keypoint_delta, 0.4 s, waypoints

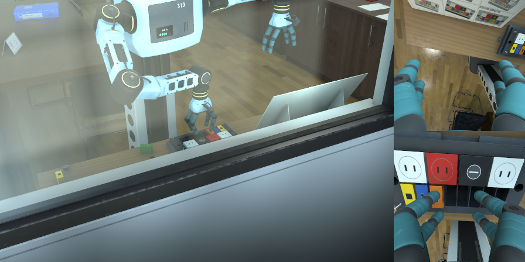R -10 893 1547, 0 100 1, -87 0 -49, 50, tips 19 -36 133, 19 30 131, -19 29 131, -19 -34 132. L 305 629 1722, 0 100 0, -81 0 -59, 112, tips 19 66 131, 19 -66 131, -19 -66 131, -19 66 131. Base. Camera 966, -1 51 86, 100 3 0

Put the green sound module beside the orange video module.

R391499458463497537520502494t500505499i500500500m500500500r500504499 L497499500501500499501500499
